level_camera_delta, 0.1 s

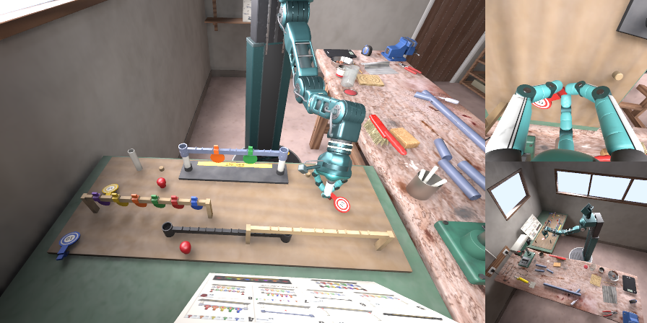R 261 541 419, 7 100 2, 35 -4 94, 8, tips 0 -16 152, 7 4 149, -12 7 152. Base. Camera 612, 0 71 71, 100 -1 0

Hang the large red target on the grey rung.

R473477518499520481492t500507497i500499500m508494496 B500500500
